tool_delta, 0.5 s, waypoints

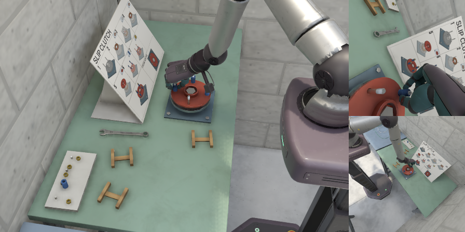R -1 931 1021, -8 91 41, -99 -2 -14, 6, tips 15 31 124, 16 59 126, 7 45 65, -10 42 58, -22 41 53. Base. Camera 1875, 0 73 69, 100 0 0

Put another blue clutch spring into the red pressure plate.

R501500500500500500510t500495500i499509499m499500505r500497504l500500503 B500500500
